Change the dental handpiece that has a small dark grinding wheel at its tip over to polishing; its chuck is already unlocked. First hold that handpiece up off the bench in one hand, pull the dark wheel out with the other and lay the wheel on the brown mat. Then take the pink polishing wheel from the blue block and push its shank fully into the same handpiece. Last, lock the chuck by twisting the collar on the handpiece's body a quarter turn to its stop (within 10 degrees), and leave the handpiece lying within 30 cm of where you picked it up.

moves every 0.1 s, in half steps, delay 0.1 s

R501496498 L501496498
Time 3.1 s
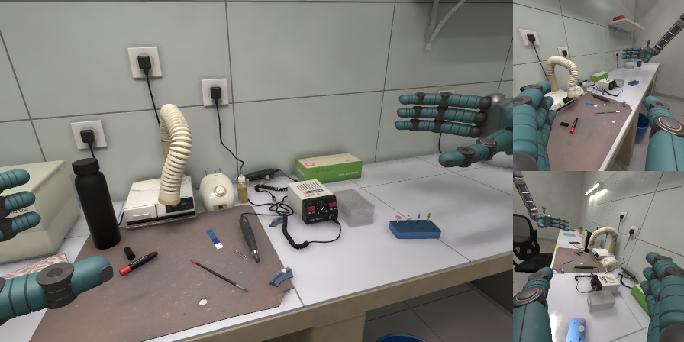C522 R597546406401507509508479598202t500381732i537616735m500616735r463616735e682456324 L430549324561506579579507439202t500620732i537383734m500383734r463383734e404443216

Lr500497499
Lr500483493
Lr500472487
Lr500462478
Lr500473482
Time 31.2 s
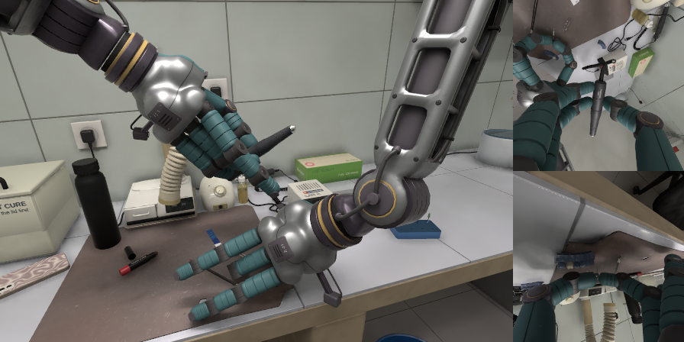C522 R491606369439567542432483429004t500481708i537648720m500513710r463648720e580441336 L495543383566567534494459591020t500523732i537480734m500475734r463376732e412456248

Rt500492500i500509493m500508500r500509493
Rt500492500i500512490r500512490
Ri500511491r500511491
Ri500508493r500508493
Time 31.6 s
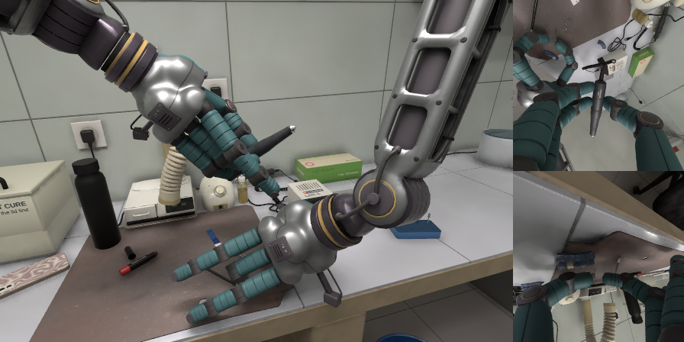C522 R491606369439567542432483429020t500472707i537659711m500521710r463659711e580441336 L495543383566567534494459591020t500523732i537480734m500475734r463376732e412456248

hold
Rt500499501i500502498r500502498
Rt500500501i500503497r500503497
Rt500501501r500504496
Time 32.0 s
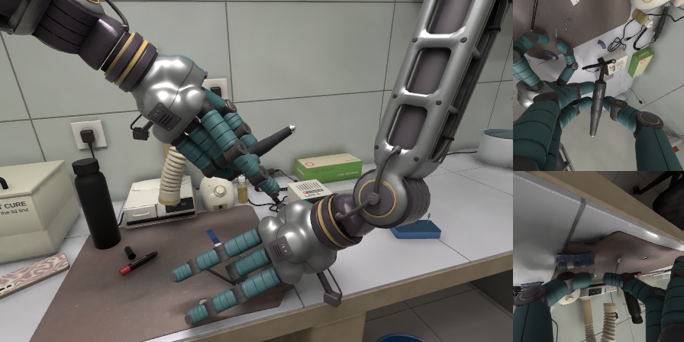C522 R491606369439567542432483429022t500471708i537661710m500521710r463661710e580441336 L495543383566567534494459591020t500523732i537480734m500475734r463376732e412456248

Ri500504496
R503492497t500497500m500505500r500505495
R508486495
R515472493t500496500i500505495
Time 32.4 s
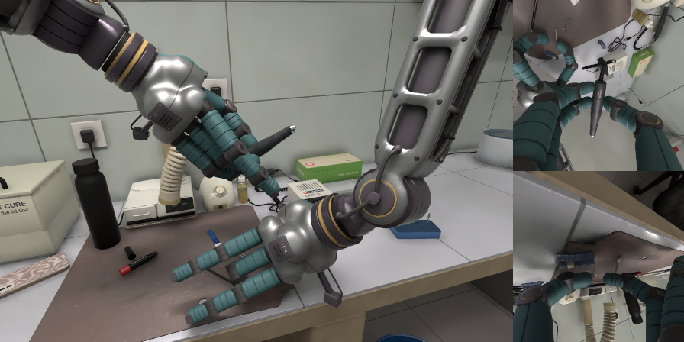C522 R491605369439567542432483429024t500471708i537661710m500523710r463660710e580441336 L495543383566567534494459591020t500523732i537480734m500475734r463376732e412456248

R525458490498498499500
R539444493500496496500
R561438497502490490500
R580438508504484482500e523410472
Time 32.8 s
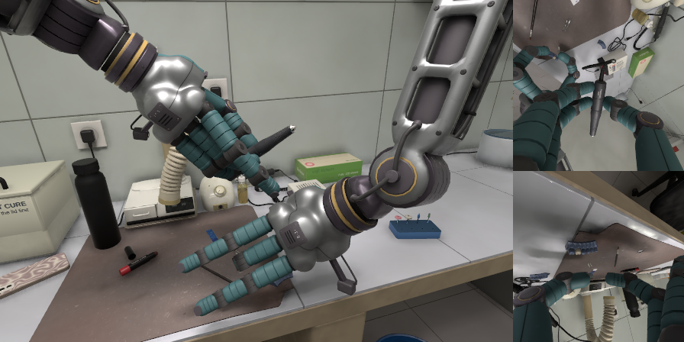C522 R497597367440568541433485427030t500468708i537661710m500526710r463660710e584433335 L495543383566567534494459591020t500523732i537480734m500475734r463376732e412456248

R599442522507478475500e521404465
R608446532507474470500t500501500e532410465
R616450537508474467500e552420470
R622454539507472464500e565432475
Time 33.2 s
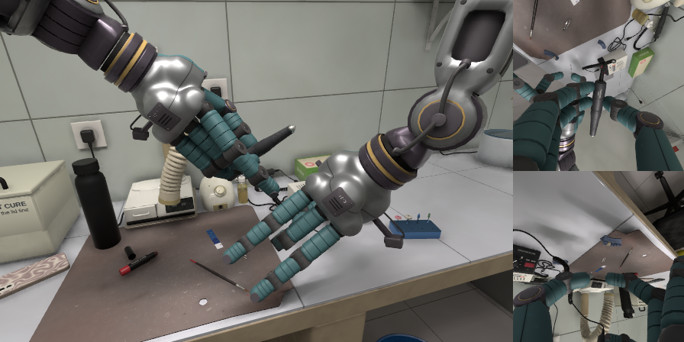C522 R517587371445576536444499417030t500468708i537660710m500526710r463660710e590415329 L495543383566567534494459591020t500523732i537480734m500475734r463376732e412456248

R622460539507470464500t500501500
R618470540504468465500t500501500
R608484538502466467500
R601490538501466468500t500501500
